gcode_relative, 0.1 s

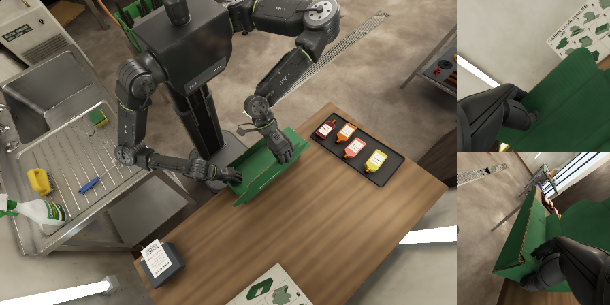R 391 -156 48, 20 -7 -98, 37 93 1, 45, tips 13 18 106, 18 75 108, 4 77 106, -10 79 103, -23 79 90. L 509 -14 261, 18 0 -98, -98 4 -18, 0, tips 14 -46 98, 17 -55 104, 2 -55 104, -10 -57 102, -23 -67 92. Base. Camera 665 -282 945, -38 21 -90, 65 75 -10

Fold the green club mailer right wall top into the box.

T1 G91 G1 X6.0 Y0.6 Z-0.2 A-0.4 B-1.6 C3.4 S20.2
T1 M100 (thumb) 0.0 1.5 -0.4
T1 M100 (little) -0.2 -1.6 0.5
